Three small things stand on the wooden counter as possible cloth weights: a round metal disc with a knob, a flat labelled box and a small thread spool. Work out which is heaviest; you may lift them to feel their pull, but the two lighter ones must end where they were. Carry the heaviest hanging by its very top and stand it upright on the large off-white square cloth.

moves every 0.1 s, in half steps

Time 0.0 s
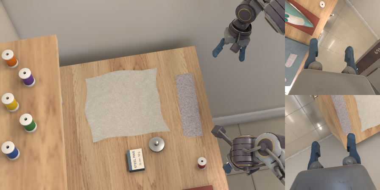C561 R545820461474593475403475507072e569730432 L544796365508597525588482544072e578735305

R500500500500500500497
R485504484496508500500
R463510461491522499495
R441516439486532501500
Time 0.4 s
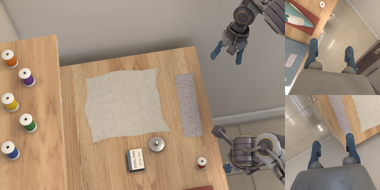C561 R542821457473593474404476513067e568730431 L544796365508597525588482544072e578735305

R431520424483540500497
R425522420481544501500
R424524416481544501497
R422524417479544502500
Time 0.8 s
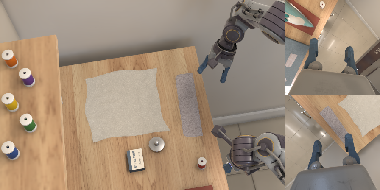C561 R530825445467590473410478538061e566732426 L544796365508597525588482544072e578735305

R423526419479546502497
R423528419480546504500e474524456
R423530419480546504500e473528453
R423532419479544502500
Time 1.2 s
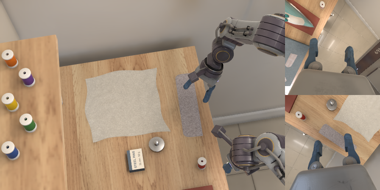C561 R517830432459587472423483562058e562735420 L544796365508597525588482544072e578735305

R423534421479544502495
R424536423479544502500
R424540423479546502496
R425544424479546502500e479534474
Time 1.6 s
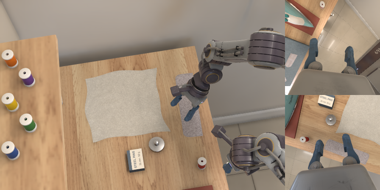C561 R504836420452584474441491580050e557741414 L544796365508597525588482544072e578735305

R425548426482546503500e476534493
R430550433484540502500e473534508
R436552442486534503495e468538521
R445552453490524502500e467542526
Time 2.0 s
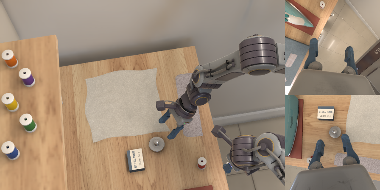C561 R493845409447581477459499591045e553747414 L544796365508597525588482544072e578735305

R456550466494514502496e467544526
R467544477e473542524
R477538485e478536520
R486526493e486526514
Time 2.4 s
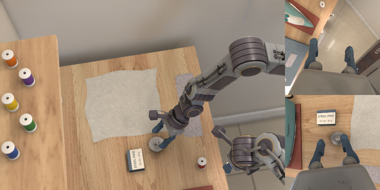C561 R488852405445581478463500593042e548754418 L544796365508597525588482544072e578735305

R492514497e492514507
R497506499
hold
hold
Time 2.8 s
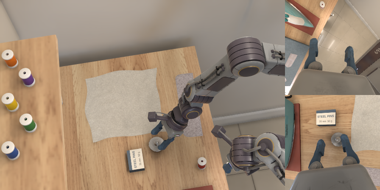C561 R487853405445581478463500593042e547755419 L544796365508597525588482544072e578735305

R501502502500500500497
R502514510e494510517
R501528519500500500495e489520532
R499538520e485530543
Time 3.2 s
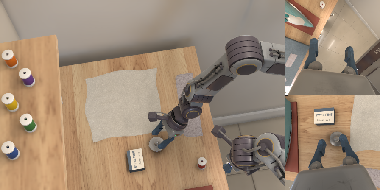C561 R487856407445581478463500593036e546757421 L544796365508597525588482544072e578735305

R495540515500500500497e484536541
R494540507e486536536
R493536503500500500497e488534524
R492528501
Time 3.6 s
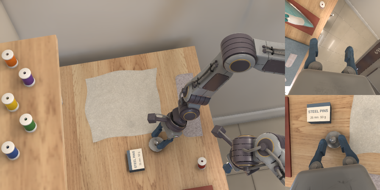C561 R486862408445581478463500593030e544763427 L544796365508597525588482544072e578735305

R493522499
R495514498
hold
hold
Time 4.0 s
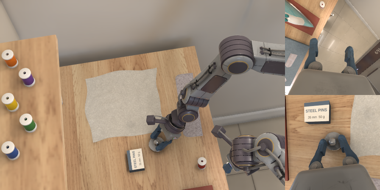C561 R485864408445581478463500593030e543766427 L544796365508597525588482544072e578735305

R500502500500500500483
hold
R500500500
hold
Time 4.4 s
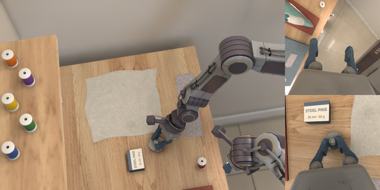C561 R485864408445581478463500593015e543766427 L544796365508597525588482544072e578735305

hold
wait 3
R499476503
R497452503
R495434509
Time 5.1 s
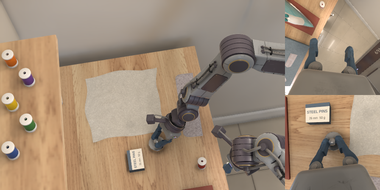C561 R485862408445581478463500593015e544763427 L544796365508597525588482544072e578735305

R492430512
R493448509
hold
hold
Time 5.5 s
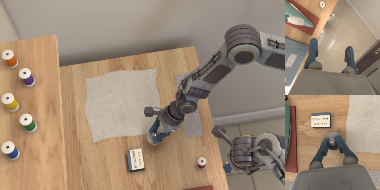C561 R484853409445581478463500593015e546757429 L544796365508597525588481544072e578735304

hold
hold
R482492526500508500500
R466486555500514500500
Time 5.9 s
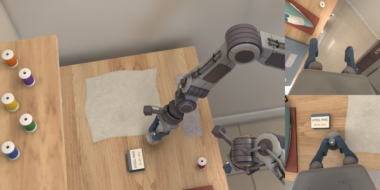C561 R483852411445581479465500594015e546757429 L544796365508597525588482544072e578735305

R448486585501522497500e500514543
R439490602501526497500e497526551
R435498608501528497500e495540558
R435506608501528497500e492550550
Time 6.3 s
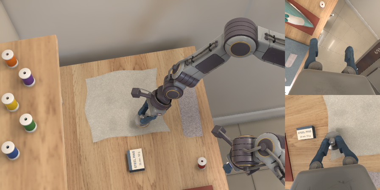C561 R473851427444582487478500598015e546760437 L544796365508597525588482544072e578735305

R439518602501528497500e489562543
R444528593501526497500e489570532
R454538579500522500500e491576527
R464544566500518500500e491576514
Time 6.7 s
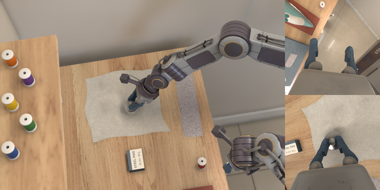C561 R464856441444583495491500600015e544771443 L544796365508597525588482544072e578735305

R474546549e495570509
R481542533
R487538520
R493530514
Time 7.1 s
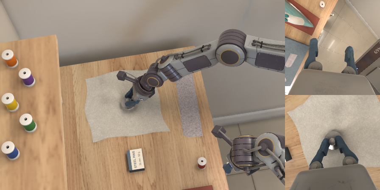C561 R462863447444583497495500600015e543782444 L544796365508597525588482544072e579736305

hold
R497508503
R498502501
hold
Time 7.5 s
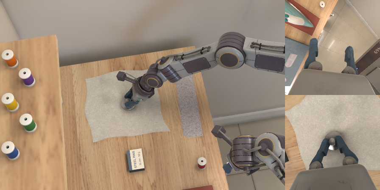C561 R461864448444583497495500600015e543785444 L544796365508597525588482544072e579736305

hold
R500502500500500500515
hold
R500500500
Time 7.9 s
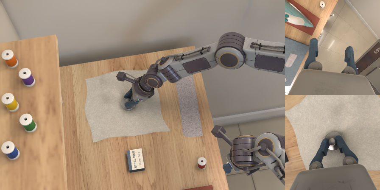C561 R461865448444583497495500600019e543785444 L544796365508597525588482544072e579736305

hold
hold
hold
R502496499500500500540
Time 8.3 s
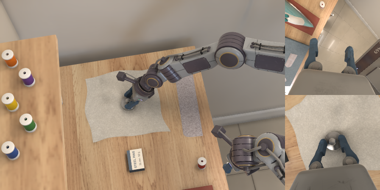C561 R461864448444583497495500600031e543785444 L544796365508597525588482544072e579736305

R513476499500500500540
R524452501500502500538
R538424502
R545408504
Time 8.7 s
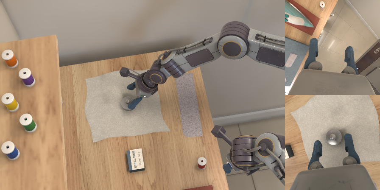C561 R465856448443582497496500600064e545776446 L544796365508597525588481544072e579736305

R548400502
R548402502
R544408502
R539418502
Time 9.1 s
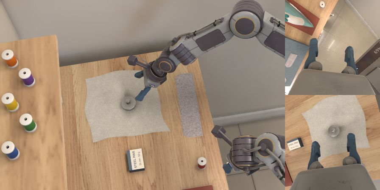C561 R472841448443582497496500600072e551760452 L544796365508596525588481544072e578736305

R526444500
hold
hold
R502496499
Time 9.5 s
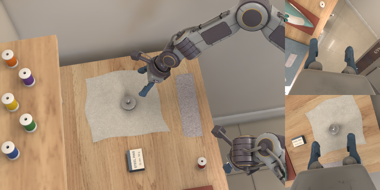C561 R475835448444583497496500600072e555754453 L544796365508597525588481544072e579736305

hold
hold
R500500500
hold
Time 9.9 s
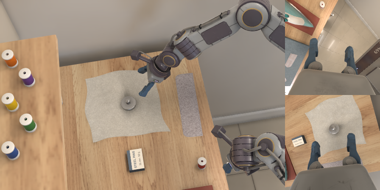C561 R475835448444583497496500600072e555754453 L544796365508597525588482544072e579736305

hold
hold
hold
hold
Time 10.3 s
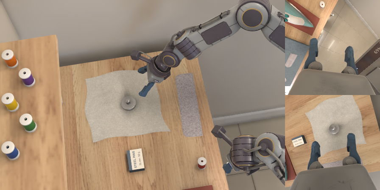C561 R475835448444583497496500600072e555754453 L544796365508597525588482544072e579736305

done
